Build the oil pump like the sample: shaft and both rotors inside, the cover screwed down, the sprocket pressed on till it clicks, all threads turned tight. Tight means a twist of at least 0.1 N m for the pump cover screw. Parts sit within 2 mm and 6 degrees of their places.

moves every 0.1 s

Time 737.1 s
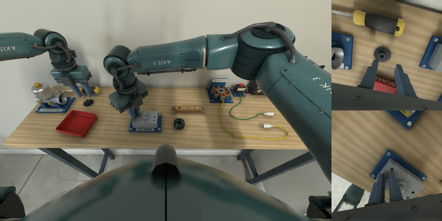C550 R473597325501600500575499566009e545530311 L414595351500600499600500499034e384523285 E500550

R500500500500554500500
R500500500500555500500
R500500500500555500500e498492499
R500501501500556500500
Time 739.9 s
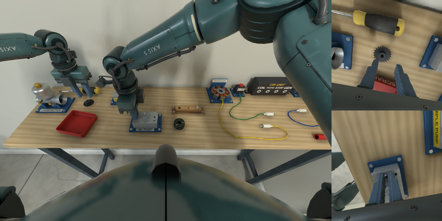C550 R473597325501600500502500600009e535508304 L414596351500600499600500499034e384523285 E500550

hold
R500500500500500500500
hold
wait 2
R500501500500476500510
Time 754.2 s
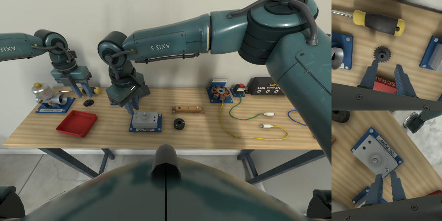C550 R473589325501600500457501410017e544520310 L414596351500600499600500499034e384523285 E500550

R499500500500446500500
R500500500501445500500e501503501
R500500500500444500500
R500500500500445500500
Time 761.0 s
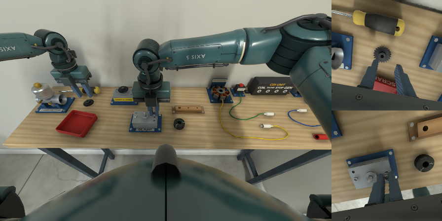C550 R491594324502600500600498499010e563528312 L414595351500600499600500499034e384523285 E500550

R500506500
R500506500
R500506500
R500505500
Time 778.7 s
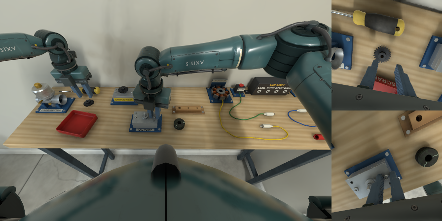C550 R491598324501600500597499477015e563530312 L414596351500600499600500499034e384523285 E500550

R499500500500445500500
R500499500500445500500
R500500500500445500500
R500500500500445500500
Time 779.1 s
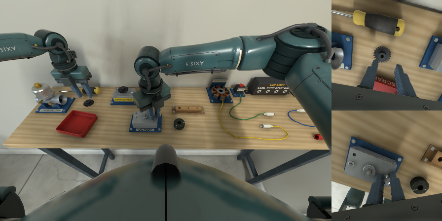C550 R491597324501600500576499565015e563531312 L414596351500600499600500499034e384523285 E500550

R500500500500453500485
R500500500500491500500
R500500500500532500500e498496500
R500500500500551500500
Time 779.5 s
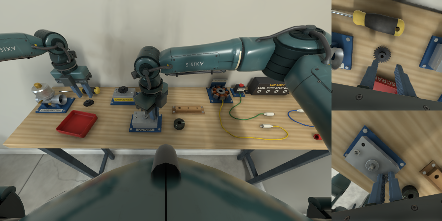C550 R491598324501600500566499576010e563531312 L414596351500600499600500499034e384523285 E500550

R500500500500555500500
R500500500500555500500
R500500500500555500500
R500500500500556500500e498496500
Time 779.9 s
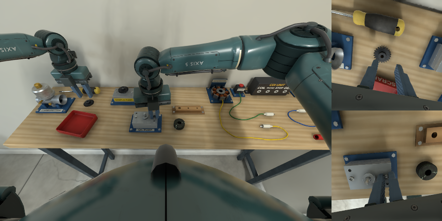C550 R491598324502600500600498503010e563530312 L414596351500600499600500499034e384523285 E500550

R500500500500555500500
R500500500500554500500
R500500500500555500500
R500500500500555500500e499493499
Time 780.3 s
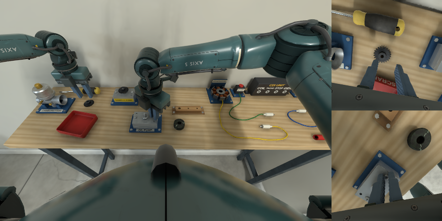C550 R491598324502600500570499428010e562529312 L414596351500600499600500499034e384524285 E500550

R501500500500555500500
R501500500500555500500
R501500500500556500500
R501500500500555499500
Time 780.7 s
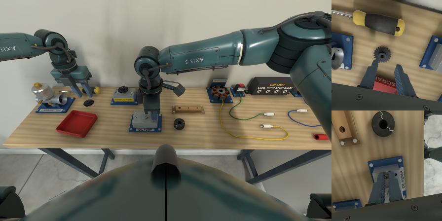C550 R491597324501600500494500400010e562526312 L414596351500600499600500499034e384523285 E500550

R501500499500554499500
R501500499500555500500
R501500499500555500500
R501500499500555499500e497492499
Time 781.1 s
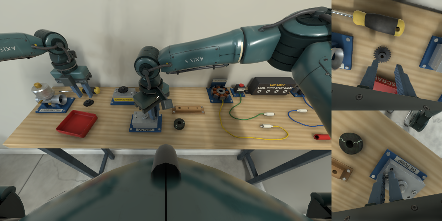C550 R491597324501600500430501429010e562525312 L414596351500600499600500499034e384523285 E500550

R501500499499556499500
R501500499500555500500
R500500499500555500500
R500500499499555500500
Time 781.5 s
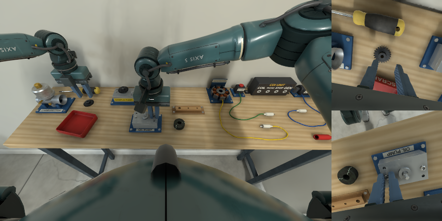C550 R491598325501600500401501514010e561522311 L414596351500600499600500499034e384523285 E500550

R500500499499555500500e496491498
R500500499500555499500
R500500499500555499500
R500500499500555500500
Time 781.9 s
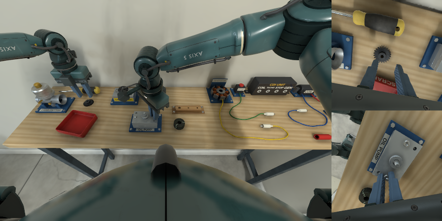C550 R491597324502600500443501583010e559518310 L414595351500600499600500499034e384523285 E500550

R500500499500551500500
R500500499500532500500
R500500499500512500500
hold
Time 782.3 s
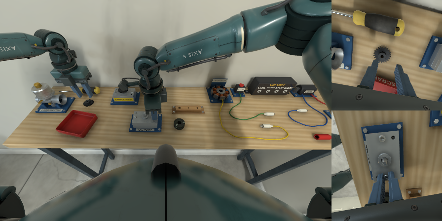C550 R491597324502600500490500599010e558516310 L414596351500600499600500499034e384523285 E500550

hold
R500500499499476500510
R500500499499453500506
R500500501500445501500
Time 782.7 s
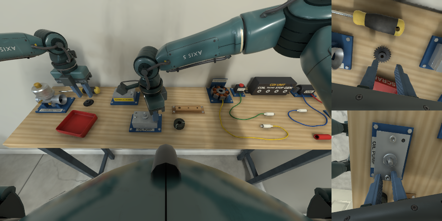C550 R491597324502600499458501591018e559518310 L414595351500600499600500499034e384523285 E500550

R500500501500444501500
R500500500500444500500
R500500500500444500500
R500500501500445500500
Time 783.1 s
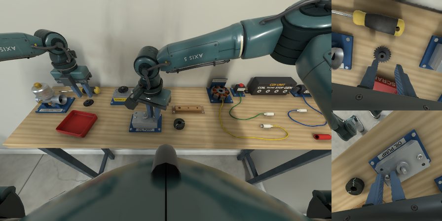C550 R491597324502600499404502529016e560522311 L414595351500600499600500499034e384523285 E500550

R500500500500446500500e500504501
R500499500500445501500
R500500500500444501500
R500501500500445500500
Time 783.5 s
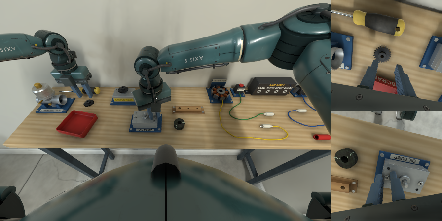C550 R491598324501600499414501449016e561524312 L414596351500600499600500499034e384523285 E500550

R500500500500445500500
R500500500500445500500
R500500500500444500500
R500500500500445500500e501501500
